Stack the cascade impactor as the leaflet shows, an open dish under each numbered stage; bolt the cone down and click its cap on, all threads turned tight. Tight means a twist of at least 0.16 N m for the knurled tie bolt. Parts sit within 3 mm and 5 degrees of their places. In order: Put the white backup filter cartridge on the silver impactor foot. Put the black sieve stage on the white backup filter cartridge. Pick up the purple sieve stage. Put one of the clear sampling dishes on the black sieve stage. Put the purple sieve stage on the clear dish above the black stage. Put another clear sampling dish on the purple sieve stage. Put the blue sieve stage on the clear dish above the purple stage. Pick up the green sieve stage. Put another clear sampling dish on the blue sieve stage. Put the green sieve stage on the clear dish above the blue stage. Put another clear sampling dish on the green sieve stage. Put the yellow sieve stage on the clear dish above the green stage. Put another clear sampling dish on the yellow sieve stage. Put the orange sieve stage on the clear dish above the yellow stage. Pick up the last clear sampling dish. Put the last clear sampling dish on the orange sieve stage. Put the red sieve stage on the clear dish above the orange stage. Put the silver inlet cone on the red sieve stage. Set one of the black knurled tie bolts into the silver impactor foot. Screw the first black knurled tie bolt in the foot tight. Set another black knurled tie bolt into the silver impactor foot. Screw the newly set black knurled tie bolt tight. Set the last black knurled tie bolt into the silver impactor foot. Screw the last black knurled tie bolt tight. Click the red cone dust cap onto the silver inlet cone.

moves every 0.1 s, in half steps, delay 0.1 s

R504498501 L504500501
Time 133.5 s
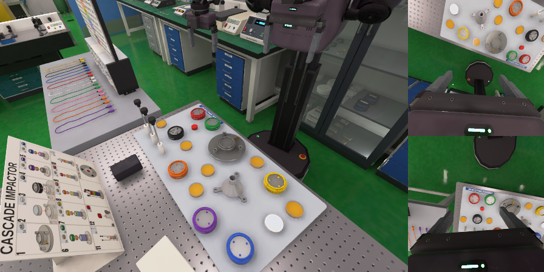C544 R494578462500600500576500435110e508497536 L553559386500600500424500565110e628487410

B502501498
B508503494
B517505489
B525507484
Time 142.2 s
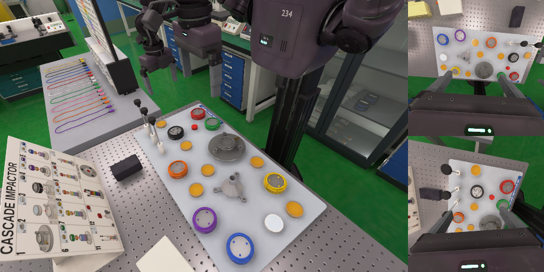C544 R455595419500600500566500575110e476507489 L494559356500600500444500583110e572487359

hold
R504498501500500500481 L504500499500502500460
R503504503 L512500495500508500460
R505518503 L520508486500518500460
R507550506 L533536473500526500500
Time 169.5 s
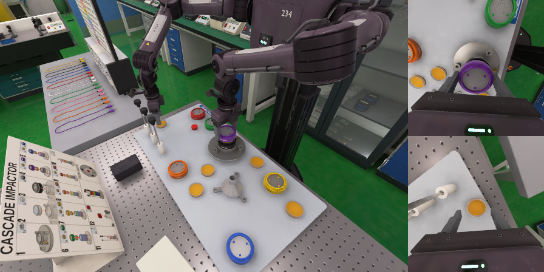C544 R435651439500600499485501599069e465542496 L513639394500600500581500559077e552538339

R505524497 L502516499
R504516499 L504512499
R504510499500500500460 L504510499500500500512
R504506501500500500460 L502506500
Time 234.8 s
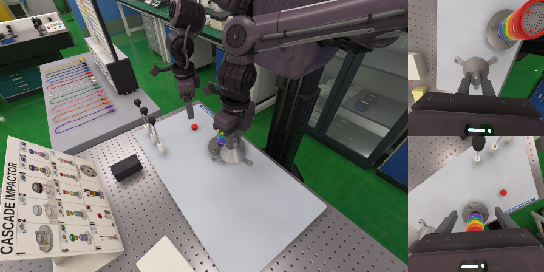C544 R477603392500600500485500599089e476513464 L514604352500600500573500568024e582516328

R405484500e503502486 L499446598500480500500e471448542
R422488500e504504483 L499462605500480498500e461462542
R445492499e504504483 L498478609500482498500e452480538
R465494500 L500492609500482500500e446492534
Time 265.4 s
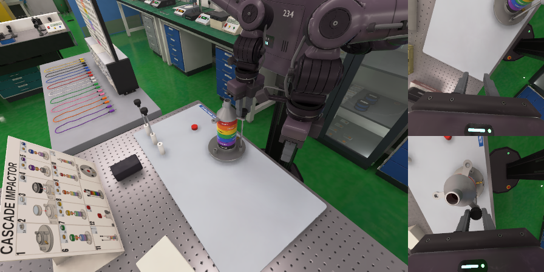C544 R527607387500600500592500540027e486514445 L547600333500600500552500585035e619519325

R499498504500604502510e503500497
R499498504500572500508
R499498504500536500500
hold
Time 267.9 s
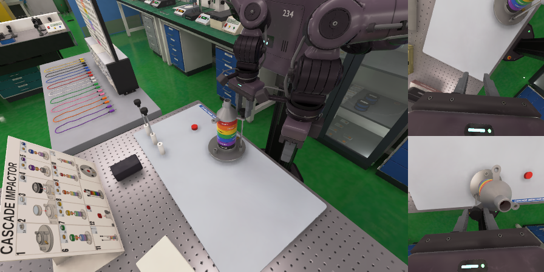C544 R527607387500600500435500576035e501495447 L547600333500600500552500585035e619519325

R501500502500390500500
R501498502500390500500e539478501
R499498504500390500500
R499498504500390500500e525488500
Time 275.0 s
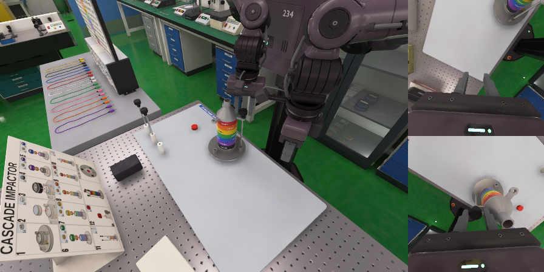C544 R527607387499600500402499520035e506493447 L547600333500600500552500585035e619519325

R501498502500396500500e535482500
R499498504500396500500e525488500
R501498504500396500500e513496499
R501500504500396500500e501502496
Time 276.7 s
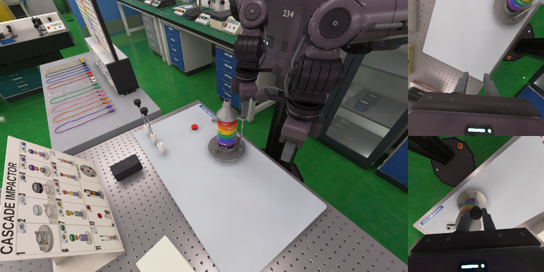C544 R527607387500600500492500400026e511489448 L547600333500600500552500585035e619519325

R499500504500604500500
R499500504500604500500
R500500502500604500500
R500500502498604500500
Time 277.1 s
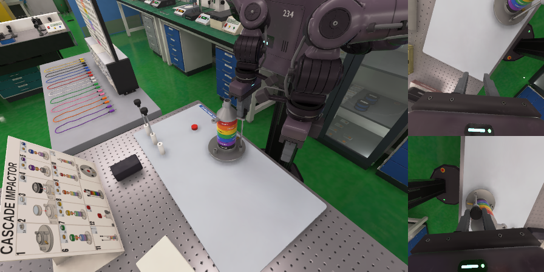C544 R527607387500600500424500435026e503494447 L547600333500600500552500585035e619519325

R500500502498604500500
R500500502500604500500e477524494
R500500502500604500500
R500500502498606500500
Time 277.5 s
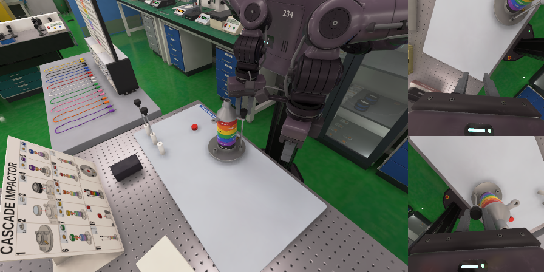C544 R527607387500600500400500508026e497500447 L547600333500600500552500585035e619519325

R499500504498604500500
R500500502500604500500e483524494
R499500504500604500500
R499500504498604500500
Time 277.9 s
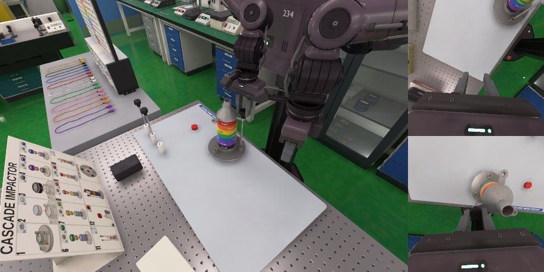C544 R527607387500600500436500577026e492506446 L547600333500600500552500585035e619519325

R499500504498604500500
R499500504498604500500e487524495
R499500504498604500500
R499500504498606500500e491520496
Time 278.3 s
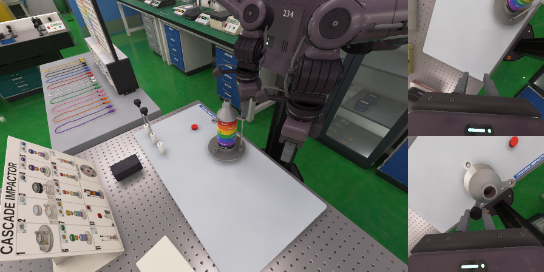C544 R527607387500600500510500599026e488511445 L547600333500600500552500585035e619519325

R499500504498604500500e500504498
R499500504498604500500
R499500504500604500500e502498499
R499500504500604500500e502496499
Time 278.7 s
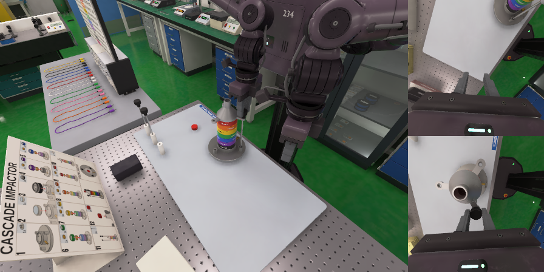C544 R527607387500600500578500562026e486514445 L547600333500600500552500585035e619519325

R499500504498600500500e499506498
R499500504500586500500e502498499
R499498504500568500500
R500498502500554500500e499504498
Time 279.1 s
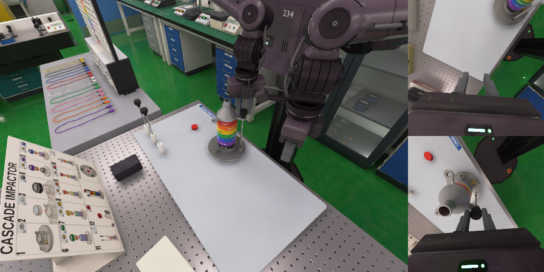C544 R527607387500600500600500500027e487514445 L547600333500600500552500585035e619519325

R500500502498544500500
R500500502498534501500
R499500504500526502510
R499500504500516500508
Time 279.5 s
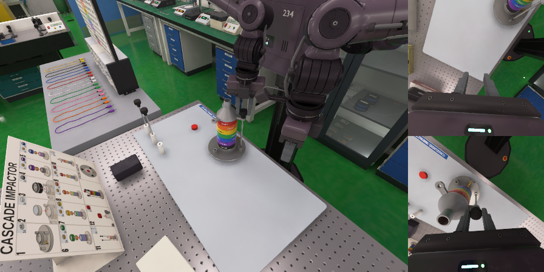C544 R527607387500600499596500470027e486515445 L547600333500600500552500585035e619519325

R500500502500510500500
hold
hold
hold
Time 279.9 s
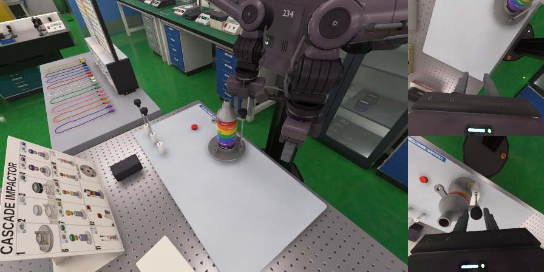C544 R527608387500600500594500465035e486516445 L547600333500600500552500585035e619519325

hold
hold
hold
hold
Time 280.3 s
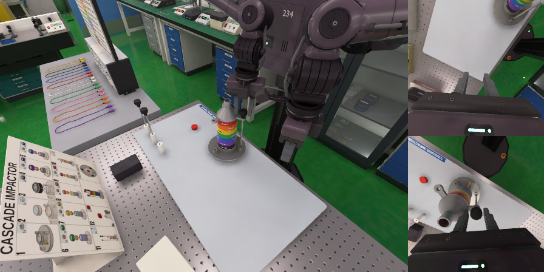C544 R527608387500600500593500464035e486516445 L547600333500600500552500585035e619519325

hold
R501472504500498500511
R501442504500494500500e516454518
R497416503500486500500e525430531
R492404506500478500500e524436537
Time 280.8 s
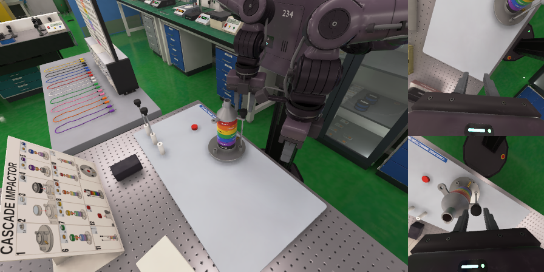C544 R527602387500600500594500466035e487511447 L547600333500600500552500585035e619519325

R472412512500470500500e522440546
R447436516500466500500e518446554
R422468518500466500500e502468550
R408498521500466500500e486492540
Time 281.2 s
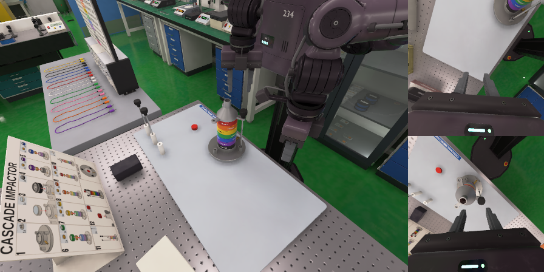C544 R521584389499600499599500487046e492497458 L547600333500600500552500585035e619519325

R402518523500466500500e479504534
R402526523500468500500e479508528
R402528523500468502500e476516523
R402528523500468502500e477518519
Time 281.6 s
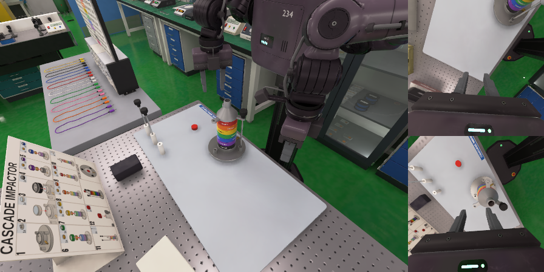C544 R499586393500600500599500512046e487497466 L547600333500600500552500585035e619519325

R402528523500468500500
R404526524500468500500
R403526526500470502500
R402526523500470502500
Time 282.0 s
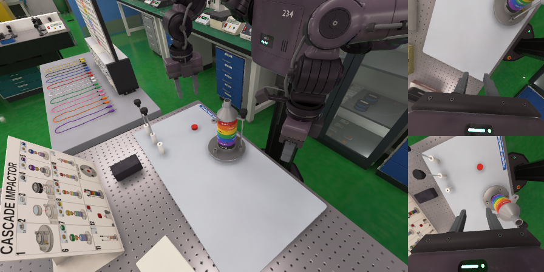C544 R478593397501600500593499536046e483500471 L547600333500600500552500585035e619519325

R402528523500468502500e475534500
R402528523500468502500e467546498
R402528523500468502500e473544493
R406526522500470502500e478542488
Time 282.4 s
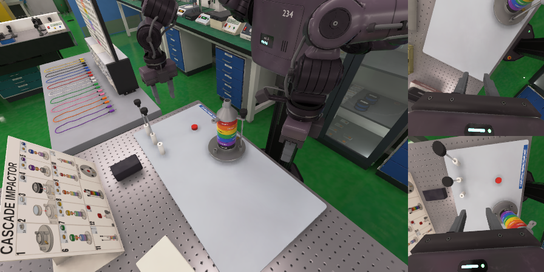C544 R456599402500600500582500557046e478507472 L547600333500600500552500585035e620519325

R419522521500474502500e483536484
R434518517500478502500e488532483
R454512513500482502500e490528483
R471508509500488500500e494522484
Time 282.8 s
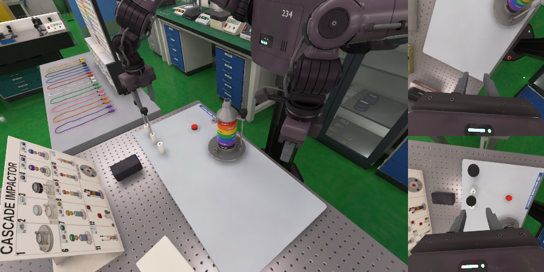C544 R437604406500600499569500572046e474514470 L547600333500600500552500585035e620519325

R486502505
R497500503
hold
hold
R500514502
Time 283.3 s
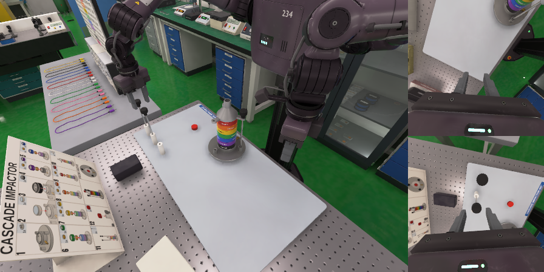C544 R433605407500600500565500576046e473517469 L547600333500600500552500585035e620519325

R497528503
R497532503
R498524501
R500518502
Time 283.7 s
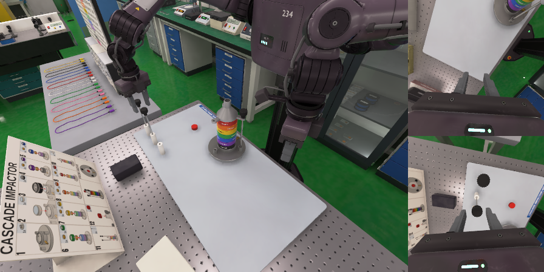C544 R432610407500600500565500576046e472519469 L547600333500600500552500585035e620519325

R503512503500500502460
R503506503500500500460
R501502502500500500460
hold
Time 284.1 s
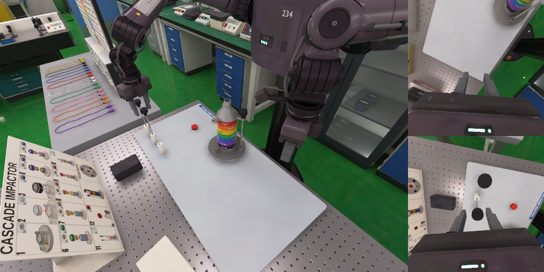C544 R432613407500600500565500576046e472521468 L547600333500600500552500585035e620519325

hold
R501498504500500500467
hold
hold
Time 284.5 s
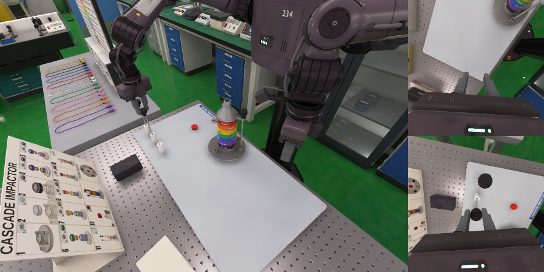C544 R432613407500600500565500576027e472521468 L547600333500600500552500585035e620519325

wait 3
R501472502
R501440502
R501412502
R505398503500498500500
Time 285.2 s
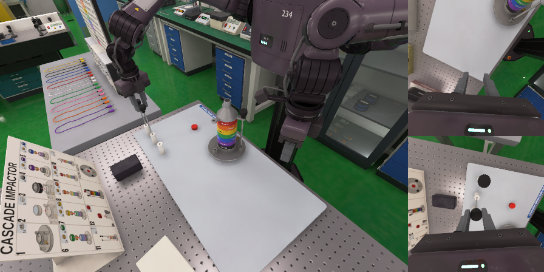C544 R432607407500600500565500576027e473518469 L547600333500600500552500585035e620519325

R514396503500488500500
R528406503500478500500
R552430505500470500500e532446512
R575452506500464500500e529450526
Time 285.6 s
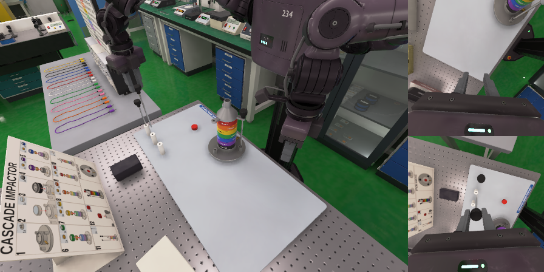C544 R435586407500600500558501581027e478508470 L547600333500600500552500585035e620519325

R589464507500462500500e522462530
R591468506500462500500
R591470506500462498500
R589470505500464498500e526470519
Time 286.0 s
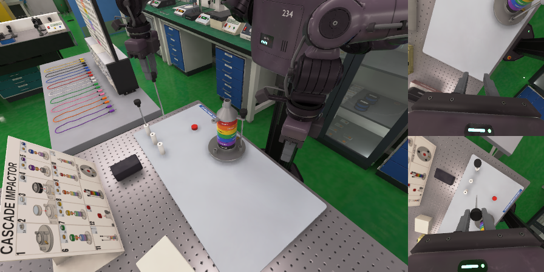C544 R453577407499600499533501594027e483498478 L547600333500600500552500585035e620519325

R590470503500464500500e535462517
R592470504500462500500e534468514
R593470506500462498500e526476512
R591470506500464498500
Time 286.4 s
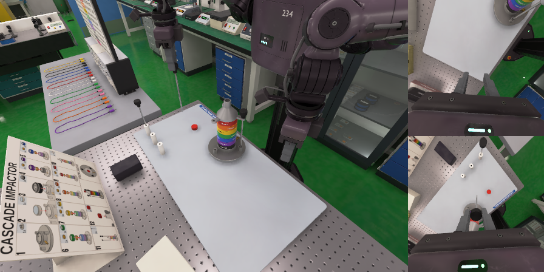C544 R472571408499600500505501600027e490491483 L547600333500600500552500585035e619519325

R589470505500464500500
R589470505500462500500
R590468503500462498500
R587470505500464498500
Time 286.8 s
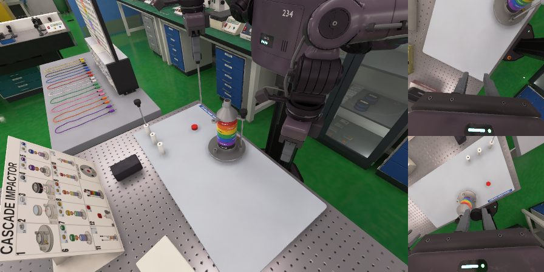C544 R492564408499600500477500597027e495486486 L547600333500600500552500585035e619519325

R577474504500468500500e524486502
R565484505500474500500e519488498
R542500504500484498500e499500494
R520514503499492498500e484510490
